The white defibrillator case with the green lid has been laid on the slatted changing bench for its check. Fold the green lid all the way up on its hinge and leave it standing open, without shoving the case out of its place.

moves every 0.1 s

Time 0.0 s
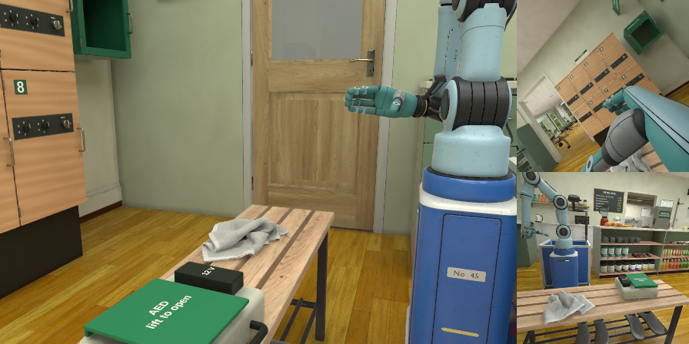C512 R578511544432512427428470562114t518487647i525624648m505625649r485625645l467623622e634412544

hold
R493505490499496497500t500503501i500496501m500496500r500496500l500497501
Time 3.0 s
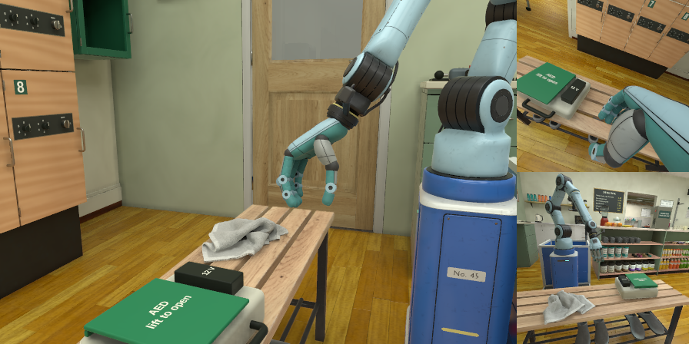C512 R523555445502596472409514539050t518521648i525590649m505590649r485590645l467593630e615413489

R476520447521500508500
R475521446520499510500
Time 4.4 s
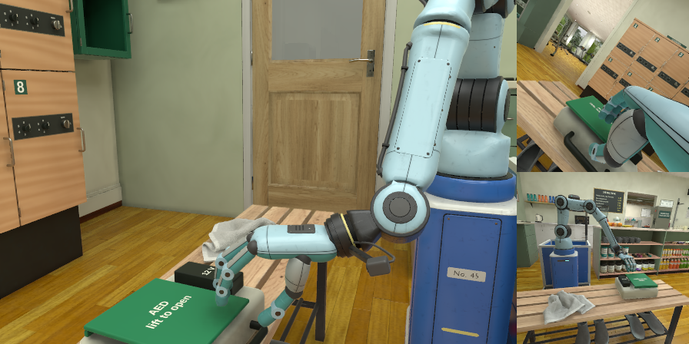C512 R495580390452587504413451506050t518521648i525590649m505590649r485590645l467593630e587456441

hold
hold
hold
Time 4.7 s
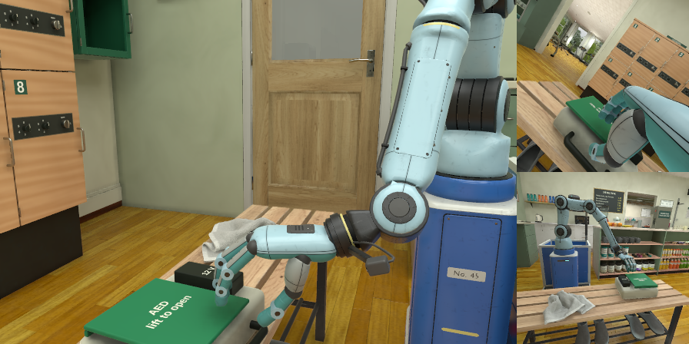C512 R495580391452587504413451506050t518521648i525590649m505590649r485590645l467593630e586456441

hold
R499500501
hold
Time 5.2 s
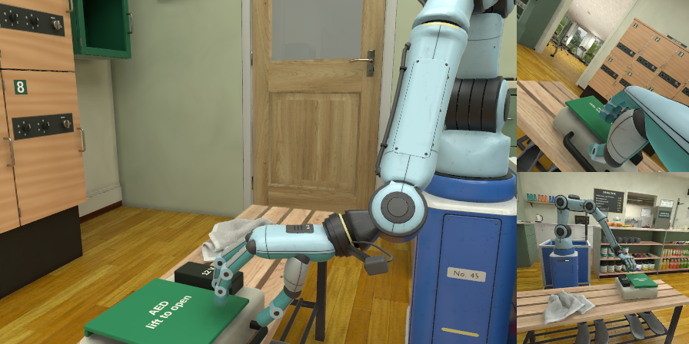C512 R494580391452587504413451506050t518521648i525590649m505590649r485590645l467593630e586456442

R495503498500500504500
R490506496500500509500
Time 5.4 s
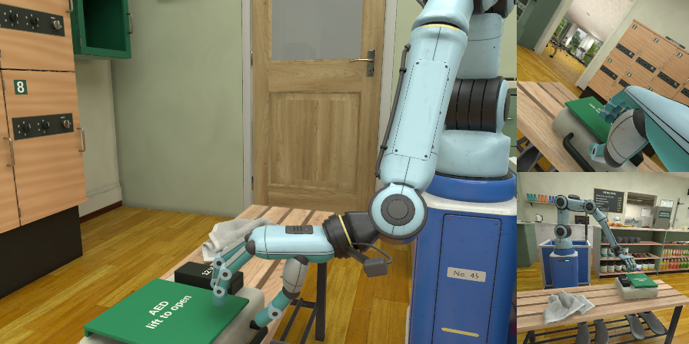C512 R494580391451587504413450506050t518521648i525590649m505590649r485590645l467593630e586457441

R486509494500500512500
R485509494500500512500
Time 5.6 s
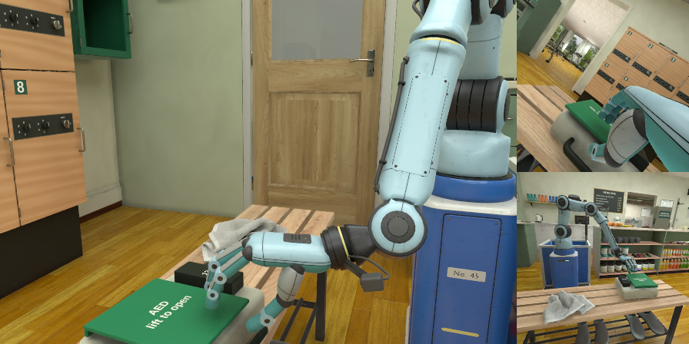C512 R490582389443582504418443506050t518521648i525590649m505590649r485590645l467593630e585461439

R485509496500500511500
R485507499500500509500
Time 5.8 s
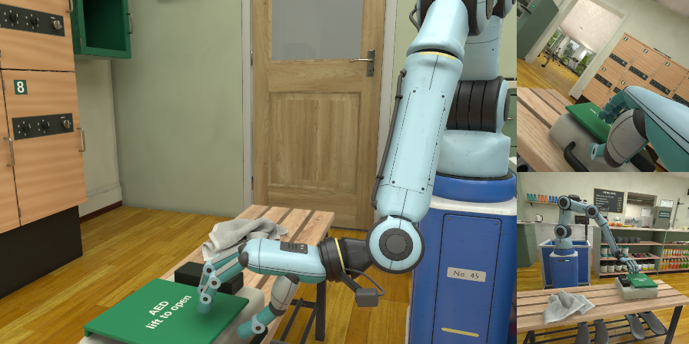C512 R487583389438578504422438506050t518521648i525590649m505590649r485590645l467593630e583466437

R486503500500500506500
R488498501
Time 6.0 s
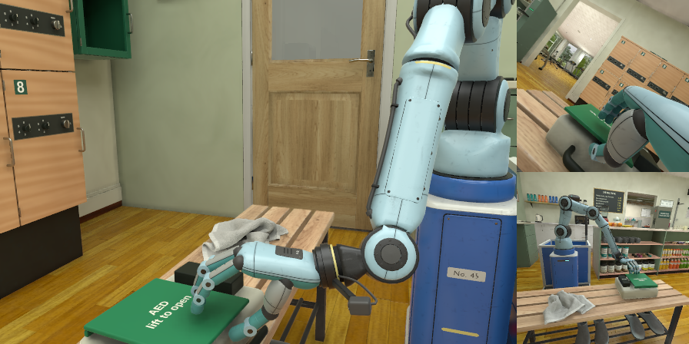C512 R485584389436576504424436506050t518521648i525590649m505590649r485590645l467593630e582469436

R493493500
R496488501500500500500
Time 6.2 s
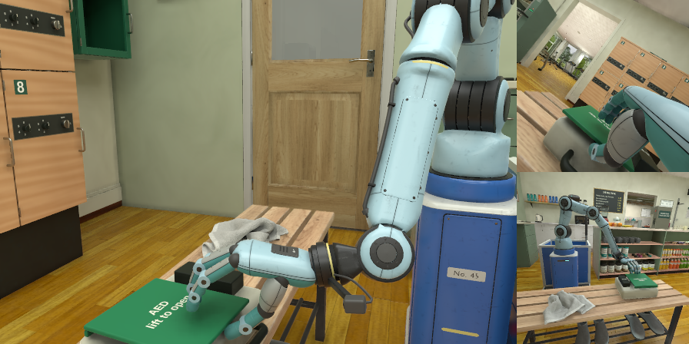C512 R483582389435576504424435506051t518521648i525590649m505590649r485590645l467593630e581469437

R498480501500500498500
R496471502500500496500
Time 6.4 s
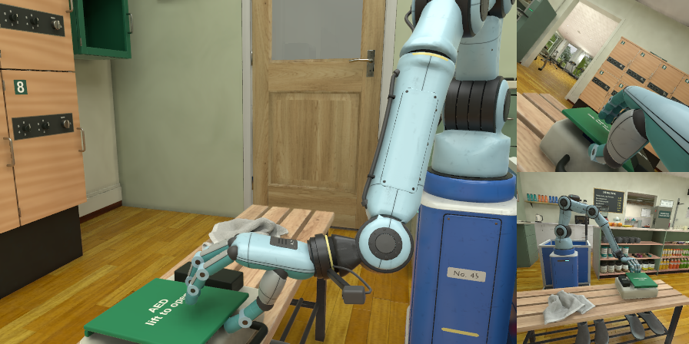C512 R483579389436577504423436506052t518520648i525590649m505590649r485590645l467593630e581466438

R491456503500500495500t500502501
R485445506500500493500
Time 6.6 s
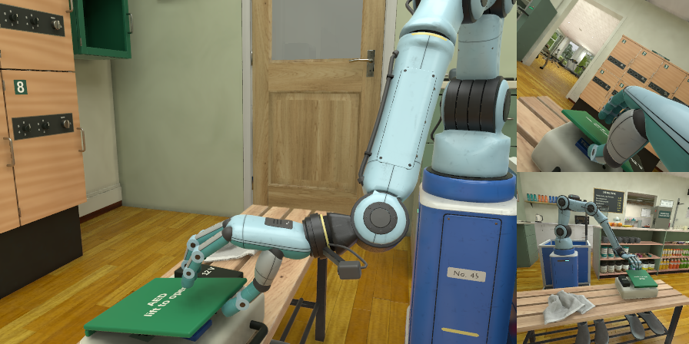C512 R482574389438578504422438506053t518519648i525590649m505590649r485590645l467593630e582460440

R477439509499500492500t499504500e506455528
R470441513499500492500t499505500
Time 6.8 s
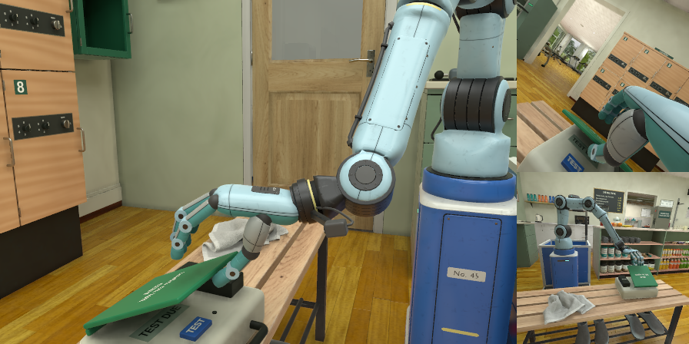C512 R477560391443582504418443506052t518520648i525590649m505590649r485590645l467593630e583452445

R463447516499500492500
R457452519500500492500t499504500
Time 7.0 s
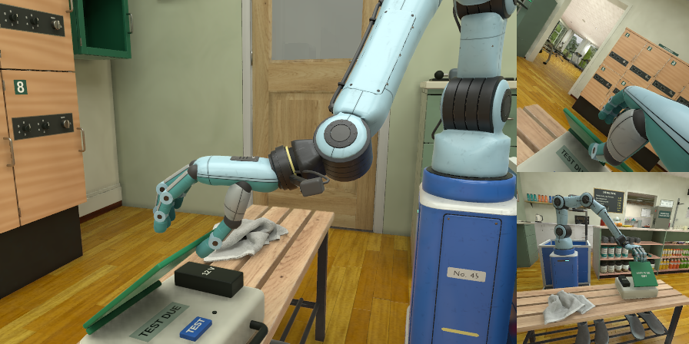C512 R471551394447585503416447507050t518522649i525590649m505590649r485590645l467593630e583445450

R451460522500500492500t500503499
R447468523500500492500
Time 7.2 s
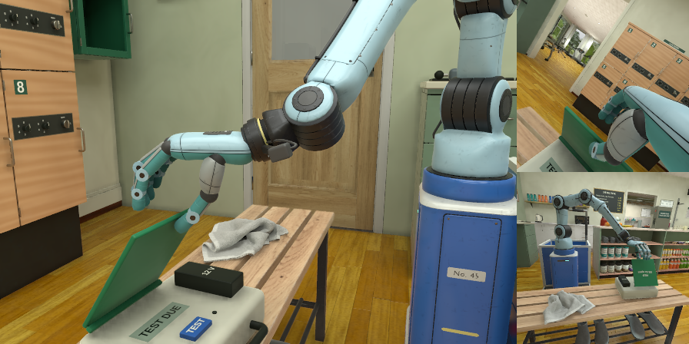C512 R462544398452587503413451506048t518523648i525590649m505590649r485590645l467593630e580440453

R444477525500500492500
R444483524499500492500t499500500e471494509
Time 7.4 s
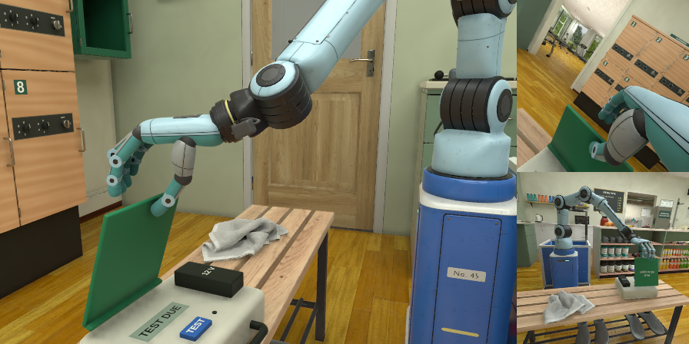C512 R452540402456590503410456506048t518524648i525590649m505590649r485590645l467593630e576437455

R451491522499500493500
R461496517499500495500t499499500
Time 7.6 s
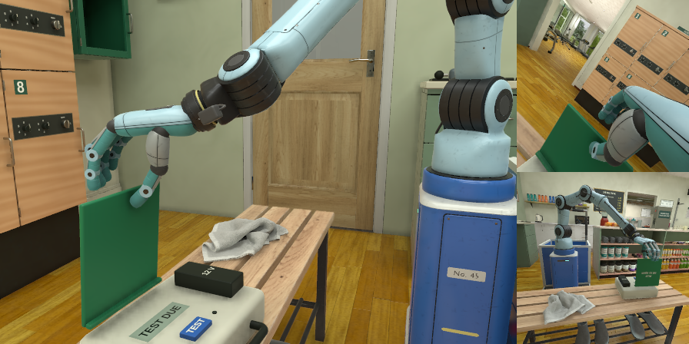C512 R443539406461592502408461507048t518523648i525590649m505590649r485590645l467593630e570437457

R472499512500500497500
R480501509
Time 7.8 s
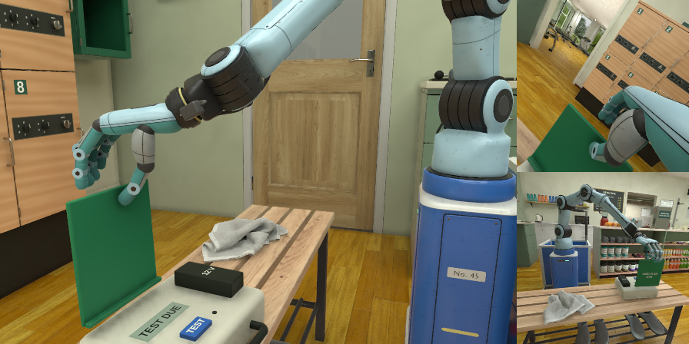C512 R440539408462593502408462507049t518523648i525590649m505590649r485590645l467593630e566437457

Rt500499500
R495500502
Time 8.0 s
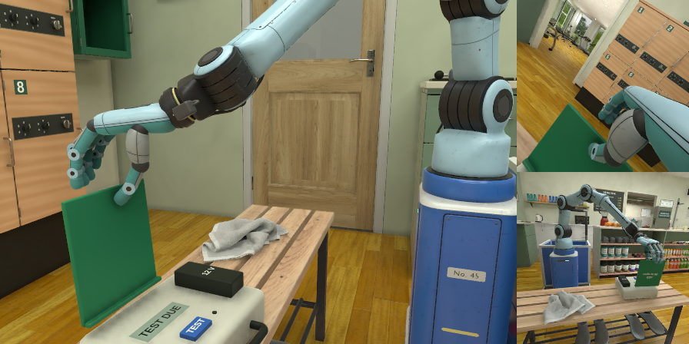C512 R437539409463593502407463507051t518521648i525590649m505590649r485590645l467593630e564437457

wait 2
Rt499502500
R501499500t499501500i500502500m500502500r500503500l500502500
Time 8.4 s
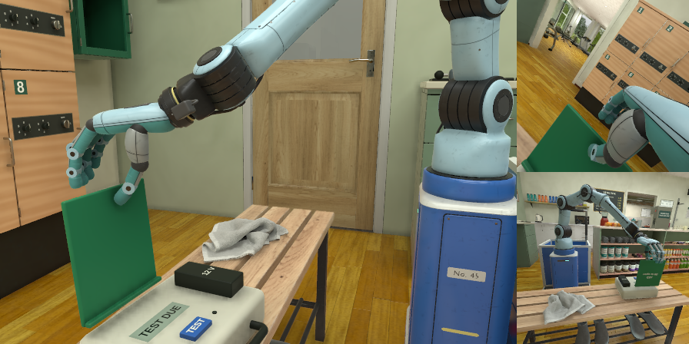C512 R437539409463593502408463507052t518520648i525590649m505590649r485590645l467593630e564437457

R507490499t499497500i500506500m500506500r500506500l500506500
R514479498t499492500i500509500m500509500r500509500l501505500
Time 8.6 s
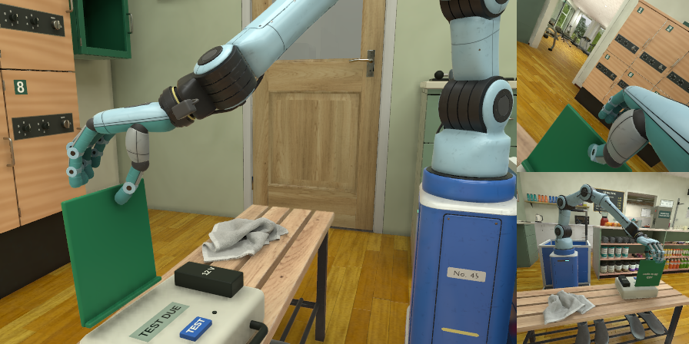C512 R437539409463593502408463507053t518519648i525591649m505591649r485592645l467594630e565436457

R521463496t499489500i500511500m500511500r500510500l500509500
R526453495t500490500i500509500m500509500r500509500l500507500
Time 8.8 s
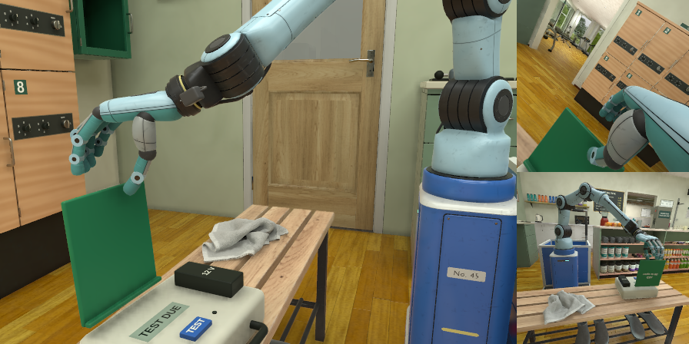C512 R441532409462593502408462507068t517513648i525599649m505599649r485599645l468600630e568432458

R533449494m500506500r500506500l500505500
R536453494e535469512
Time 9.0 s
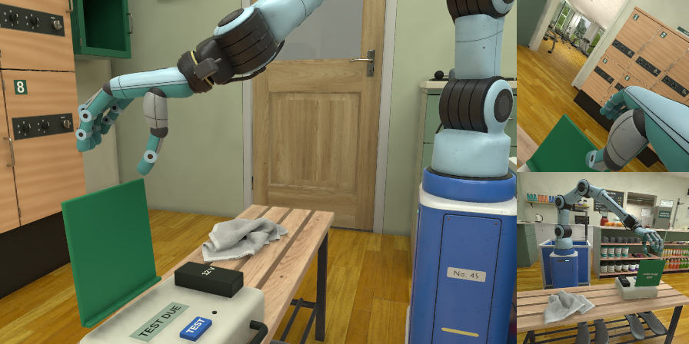C512 R444525408462592502408462507077t517508648i525603649m505603649r485603645l467605630e574426460

R527469495e525480509
R514485498i500501500l500501500e512491504
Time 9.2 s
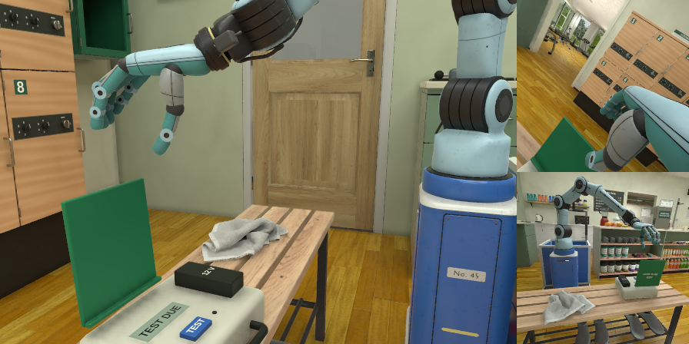C512 R451517407462592502408462507079t517507648i525604649m505604649r485605645l467605630e580422462

Re503497501
Rl500502500
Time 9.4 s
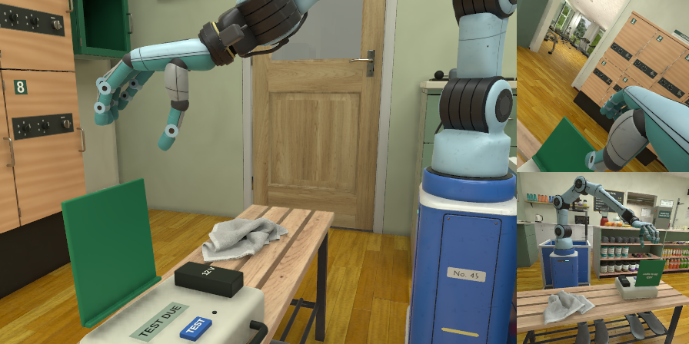C512 R453515406462593502408462507080t517507648i525604649m505604649r485605645l467606630e581421462

hold
hold
hold
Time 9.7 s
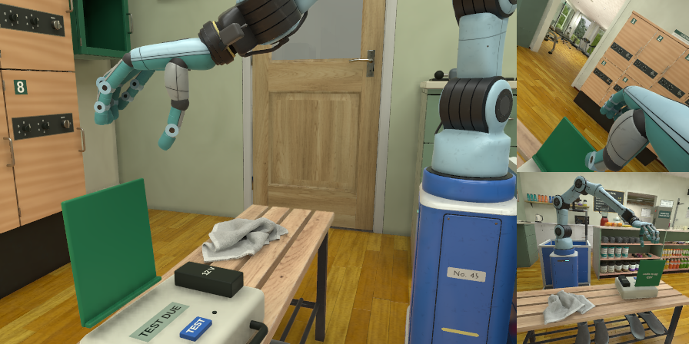C512 R453515406462593502408462507080t517507648i525605649m505604649r485605645l468606630e581421462

R500500499
hold
hold
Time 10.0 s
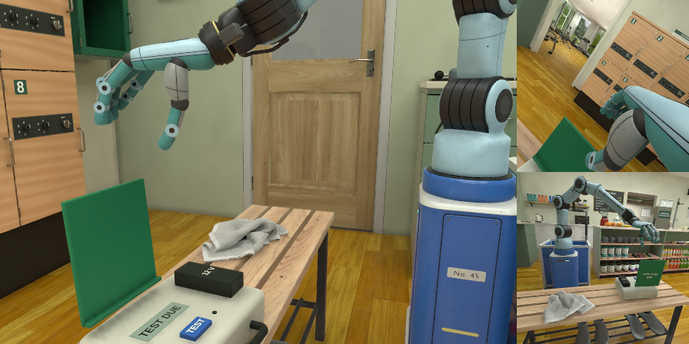C512 R453515406462593502408462507080t517507648i525605649m505604649r485605645l468606630e581421462

hold
hold
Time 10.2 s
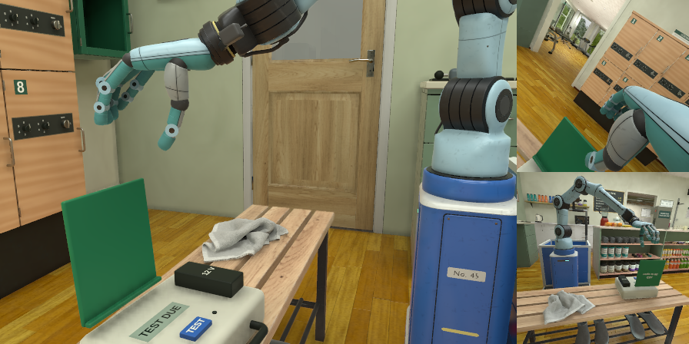C512 R453515406462593502408462507080t517507648i525605649m505604649r485605645l468606630e581421462

hold
hold
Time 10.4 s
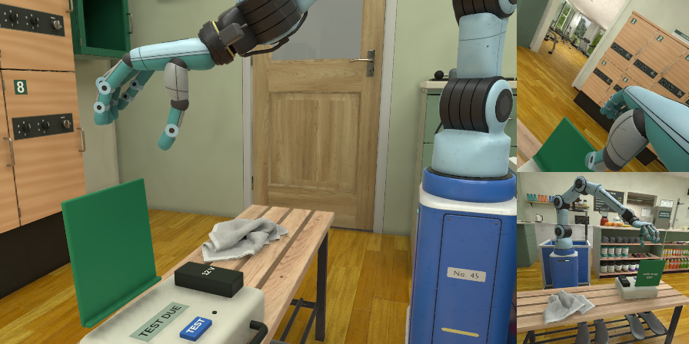C512 R453515406462593502408462507080t517507648i525605649m505604649r485605645l468606630e581421462

hold
hold
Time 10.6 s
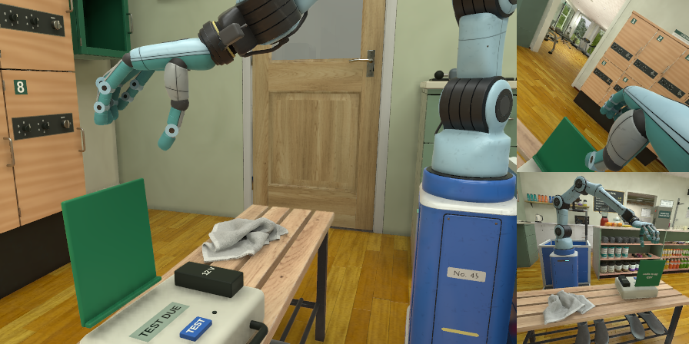C512 R453515406462593502408462507080t517507648i525605649m505604649r485605645l468606630e581421462

done
